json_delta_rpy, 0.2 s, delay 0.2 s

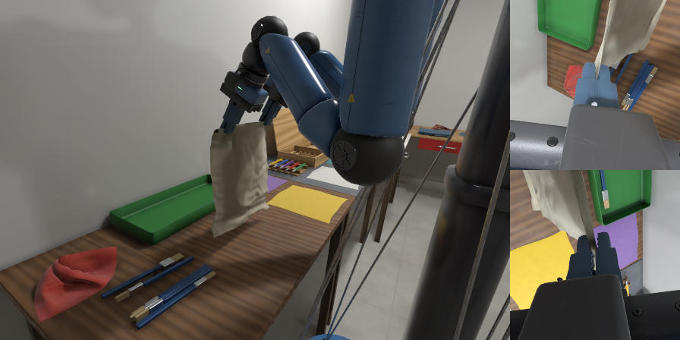R 408 -77 344, 47 0 -88, 88 0 47, 8. L 407 108 343, 47 1 -88, -88 0 -47, 2. Base. Camera -2 626 456, 50 -80 -32, -84 -54 4

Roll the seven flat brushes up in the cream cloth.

{"right": {"position": {"x": -24.9, "y": 0.1, "z": -8.8}, "rotation": {"roll": 0.5, "pitch": 3.2, "yaw": 0.1}, "grip": 0.09}, "left": {"position": {"x": -24.3, "y": 0.0, "z": -9.2}, "rotation": {"roll": -0.1, "pitch": 3.1, "yaw": -0.1}}}
